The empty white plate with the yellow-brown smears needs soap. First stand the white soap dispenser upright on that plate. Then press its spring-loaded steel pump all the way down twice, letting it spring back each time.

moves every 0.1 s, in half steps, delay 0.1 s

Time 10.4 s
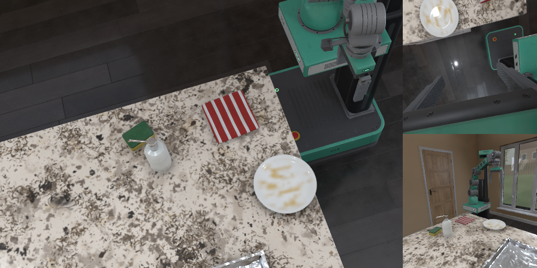C565 R567831437500600500473500596110e566797523

hold
R493502501
R483504501497500500500
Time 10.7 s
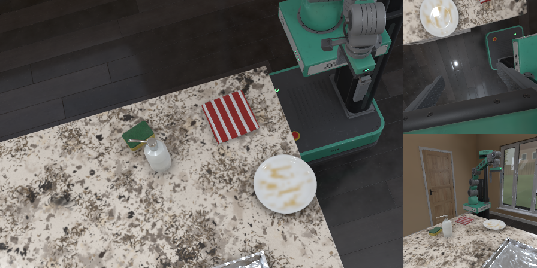C565 R566832437500600500473500596110e566797523

R463508499494498499500
R440514500493496501500
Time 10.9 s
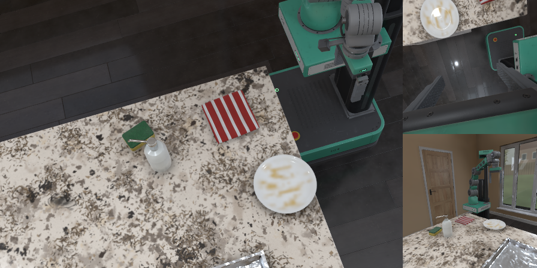C565 R564832437500600498473502596110e565796525

R419520499490494503500
R403524499488494504500
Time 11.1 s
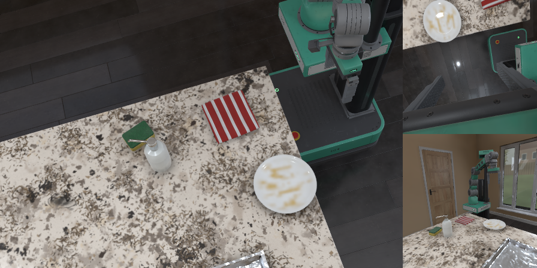C565 R553835436499600494470506595110e564796528

R395524501487494506500
R392526497487494506500
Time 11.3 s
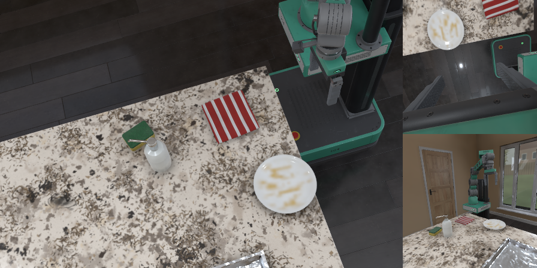C565 R542838436498599489468510594110e562795531

R392526497488492507500
R391526499488492510500
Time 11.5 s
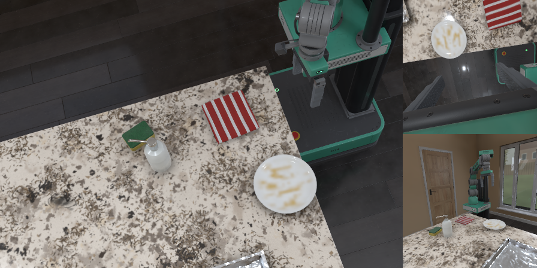C565 R534840436496599486466512593110e560795532

R386526500488492510500
R385524501489492512500
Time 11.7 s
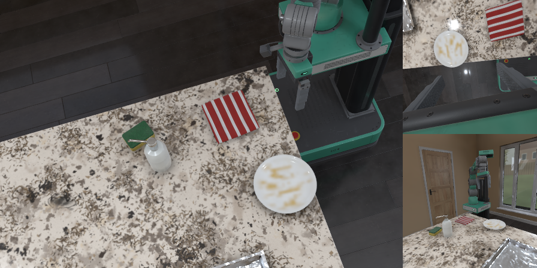C565 R519843436493598480462516591110e558795534

R389526500490492513500
R388526498491490515500
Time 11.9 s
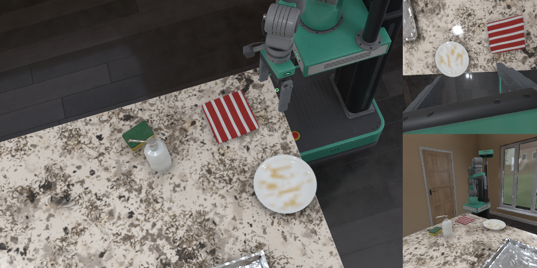C565 R508846435489597477458517589110e556795534

R389526500491490518500
R389526497492490519500
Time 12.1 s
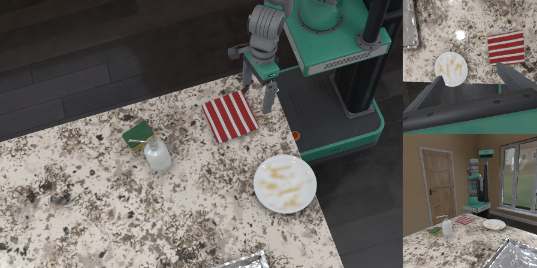C565 R499848435486596474455517587110e554796533

R391526499494490518500
R388524498495488519500
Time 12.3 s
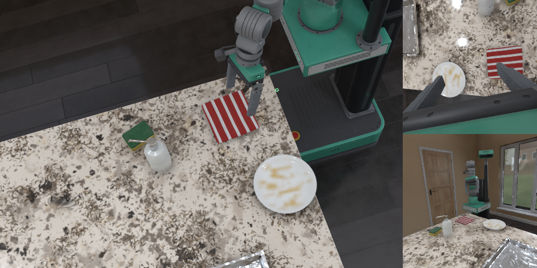C565 R484852435481594471449516585110e551797531

R389526500495488519500
R391524499496488521500
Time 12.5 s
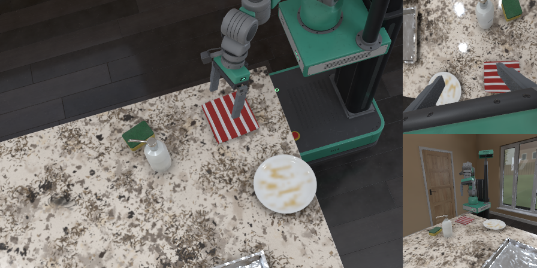C565 R473854435476592468444514582110e548798530

R391526499499488521500
R391526499499486521500
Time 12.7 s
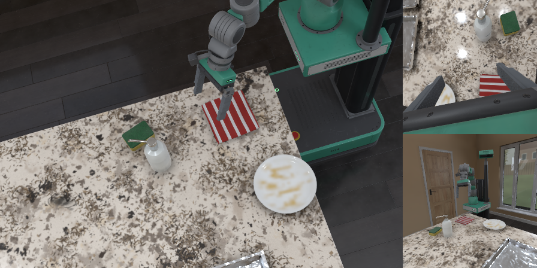C565 R461857435471590467439510579110e544800528

R392530497499486521500
R394534496499488521500
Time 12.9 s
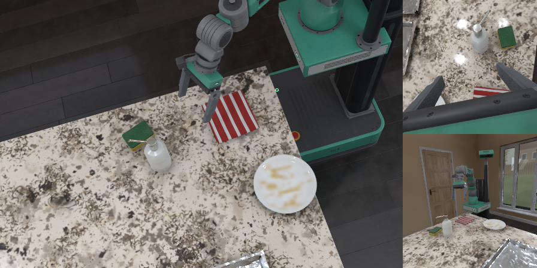C565 R453859435468588465436507576110e539802525

R409542489501490517500
R429550483500494513500
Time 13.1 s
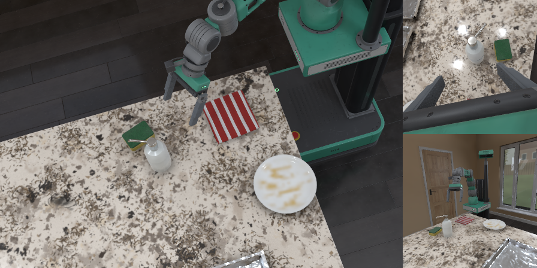C565 R443864434464586464432503574110e534806523

R455546480499496508500
R477534485
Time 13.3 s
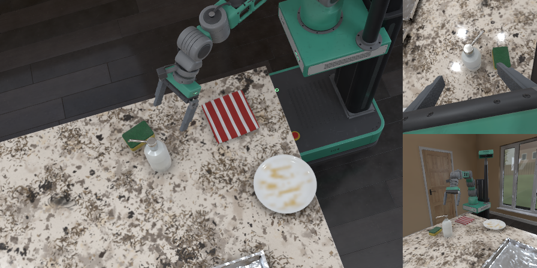C565 R438869432462585463431501573110e531808520

R490518490
hold
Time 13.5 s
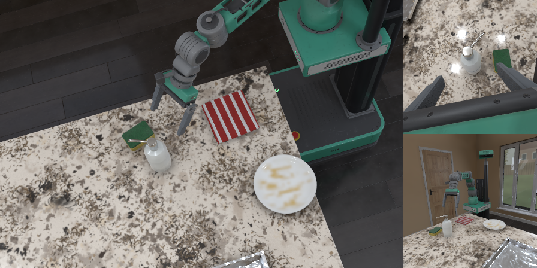C565 R436871430462585463431500572110e530810519

hold
hold
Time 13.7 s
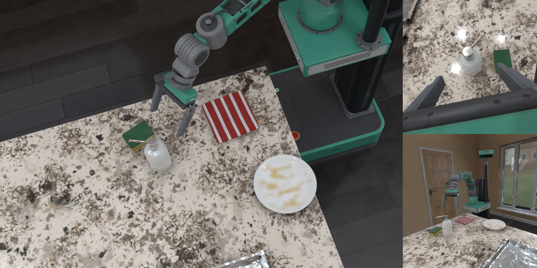C565 R436871430462585463431500572110e530810519

R500502500
R496510498
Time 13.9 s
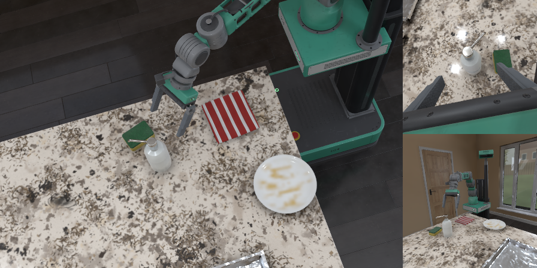C565 R436871430462585463431500573110e530810519

R492520494
R483538485
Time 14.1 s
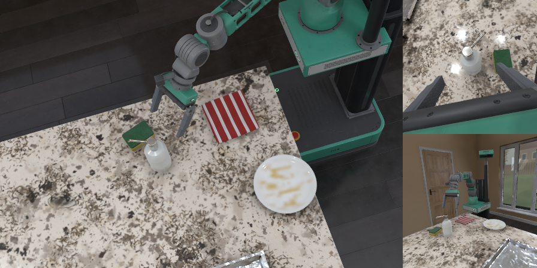C565 R435874430462585463431500573110e529811519

R477556478
R470570473
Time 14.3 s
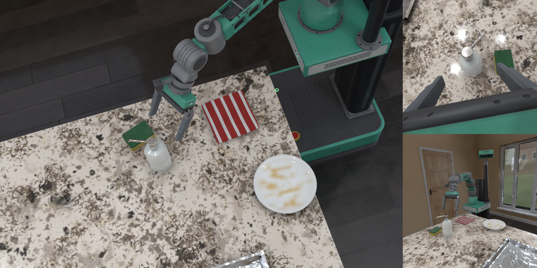C565 R433879428462585463431500573110e527814516

R466576471
R466576471
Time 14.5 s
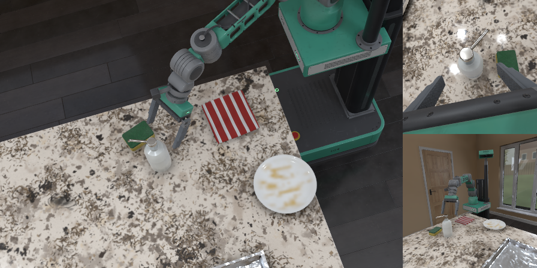C565 R430887424462585463431500573110e523819513

R466574471
R470562473
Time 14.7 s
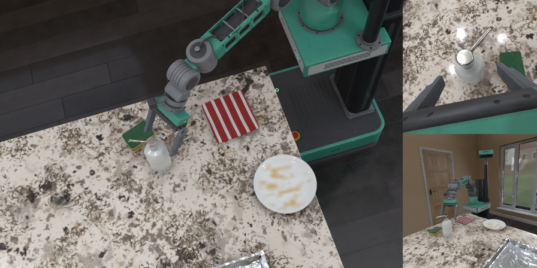C565 R426895421462585464431500573110e520825509

R477552478500500500460
R485536484500500500460
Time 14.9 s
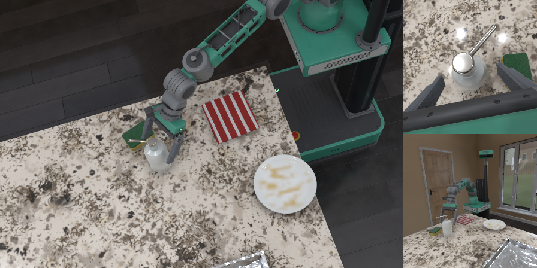C565 R423902418462585464431500573110e517830507

R488524489498500501460
R493510495
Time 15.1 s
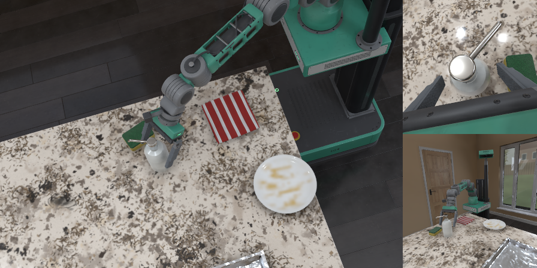C565 R422904417462585463431500573099e516833506

R497502500500500500460
R501500502500500500460
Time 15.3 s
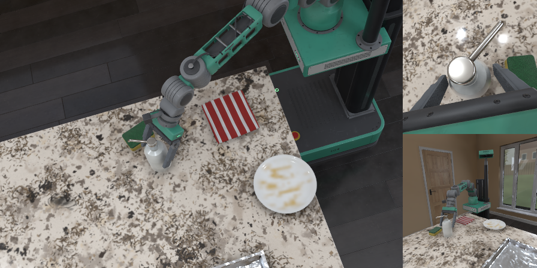C565 R422904417462585463431500573081e515834505

R500500500500500500460
R500500500500500500460
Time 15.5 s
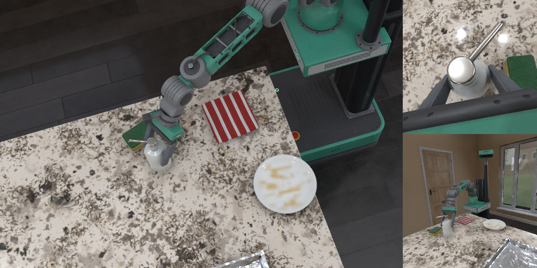C565 R422904418462585463431500573072e515834506

R500500500500500500490
R500500500500500500490
R500500500500500500490
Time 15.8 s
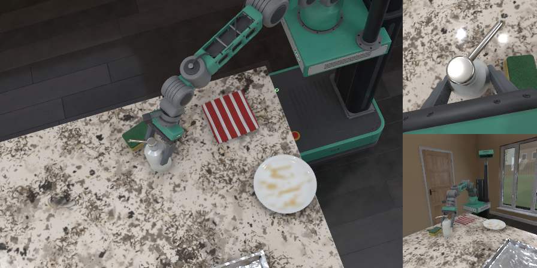C565 R422904418462585463431500573071e515834506

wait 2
R500486500
R500470500
R499442498
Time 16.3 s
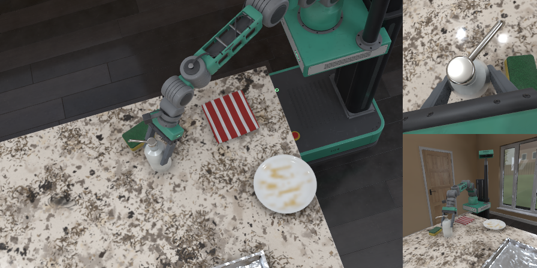C565 R422902417462585464431500573071e516833506

R500424500
R500428500
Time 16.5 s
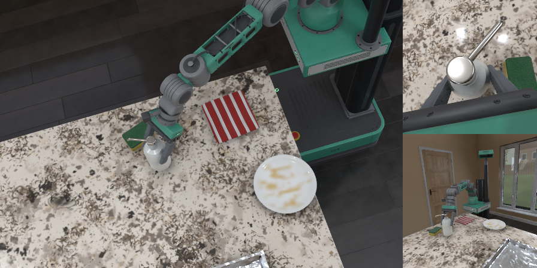C565 R422895417462585464431500573071e516832506

R501452502
R500476500
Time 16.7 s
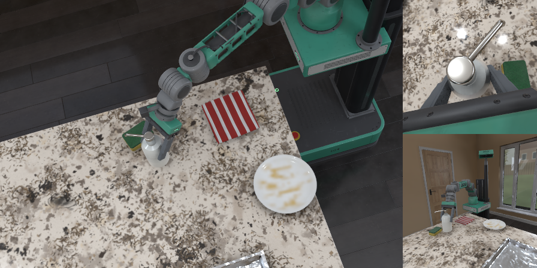C565 R422890417462585464431500573071e516831506

hold
hold
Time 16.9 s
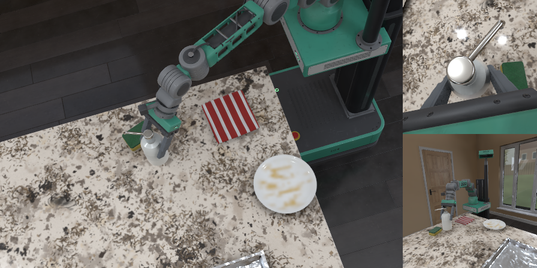C565 R422889417462585464431500573071e516832506

R512496498
R527496496498498501500
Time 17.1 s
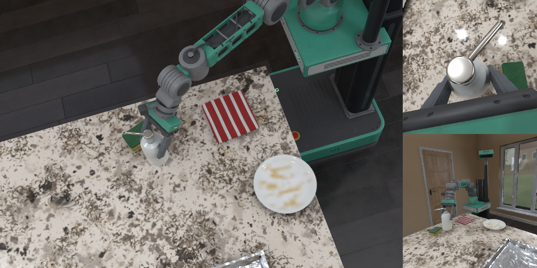C565 R422889417462585464431500573071e516831506

R554496490500494503500
R575494485500490500500
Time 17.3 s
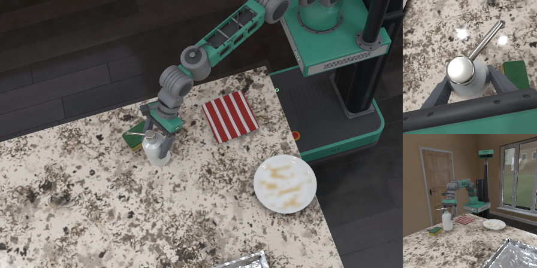C565 R428889416462585462430500571071e520826507

R596494479502486499500
R606496475502486499500
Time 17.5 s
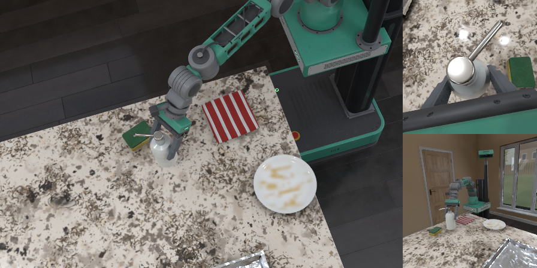C565 R437889414464585461426500568071e525821508

R613496475500484500500
R616496475500484500500
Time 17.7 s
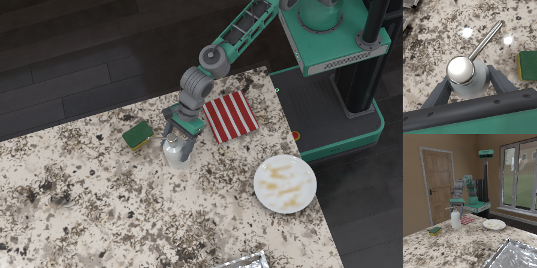C565 R446889412465585460424500565071e531816510

R612496476500484500500
R613496475502482499500
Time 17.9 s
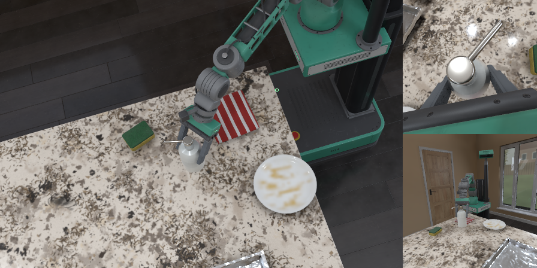C565 R461889409468585457419499559071e536812512

R613496475500482497500
R612496476499482498500
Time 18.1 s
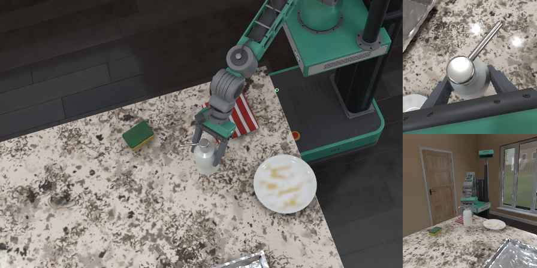C565 R473889406471585456416500554071e541810513

R611496474500480500500
R613496475500480500500
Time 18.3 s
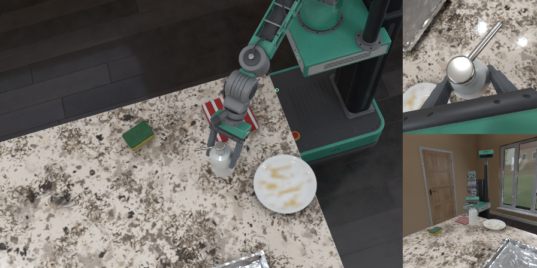C565 R485889403475585453412500548071e545807514

R612496476500482500500
R610496477500480500500
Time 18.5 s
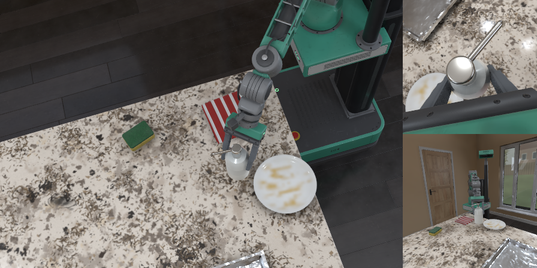C565 R497889401478585452409500542071e549806515

R611500474500480500500
R608506474499480498500
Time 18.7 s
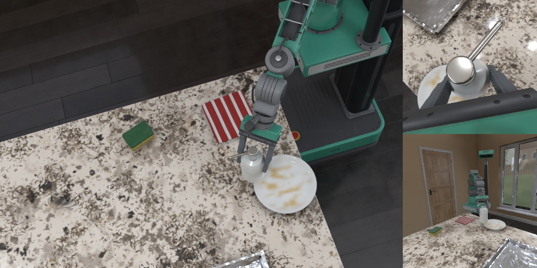C565 R509889398481585450406499535071e552805516

R594522480499484498500
R575530485500486500500
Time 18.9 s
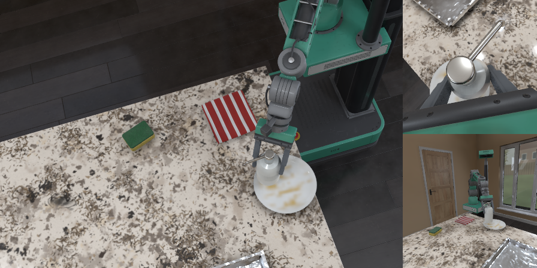C565 R519891396484585449404500529071e555805515

R549532491500490500500
R526520494
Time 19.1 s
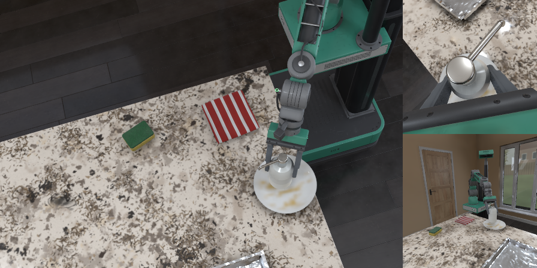C565 R525895394486585449403499525071e556806514

R510508500
R503500500500498500500
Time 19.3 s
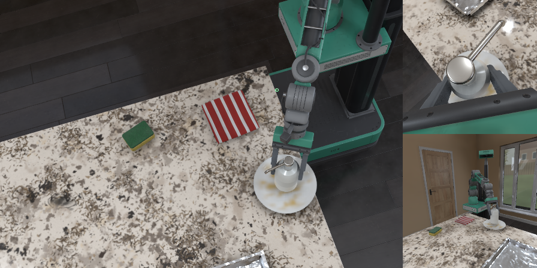C565 R526897394487585449403500525071e556806514

hold
hold
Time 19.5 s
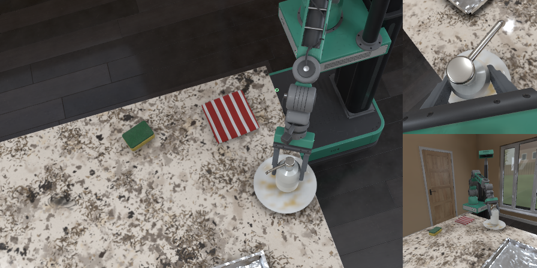C565 R526897394487585449403500524071e556806514

R500494503
hold
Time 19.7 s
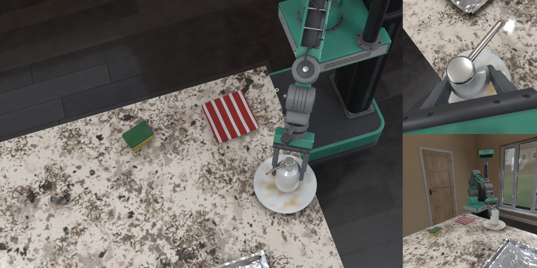C565 R526897394487585449403500524071e556806514

R500500503
R498508501
